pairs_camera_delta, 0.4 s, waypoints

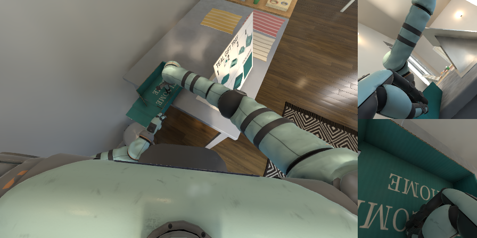R -63 -163 707, 10 58 81, -42 -71 56, 0, tips 11 30 103, 18 36 103, 4 39 103. L -74 -6 595, 33 -36 88, -30 84 45, 0, tips 13 -36 104, 18 -44 105, 4 -41 105. Base. Head 6 63. Camera 1400, -1 -39 -92

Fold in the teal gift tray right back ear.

R: position x=+1 y=+4 z=+5 rotation rx=-0.2 ry=+0.1 rz=-0.1 thumb thumb_x=+1 thumb_y=+2 thumb_z=-1 index index_x=+0 index_y=+4 index_z=+1 middle middle_x=-1 middle_y=+2 middle_z=+1 | L: position x=+2 y=+2 z=+19 rotation rx=-0.3 ry=+0.0 rz=+0.1 thumb thumb_x=+0 thumb_y=-3 thumb_z=-2 index index_x=+0 index_y=+2 index_z=-1 middle middle_x=+0 middle_y=+1 middle_z=+0 | base forward=+0 left=+0 turn_left=+0.0
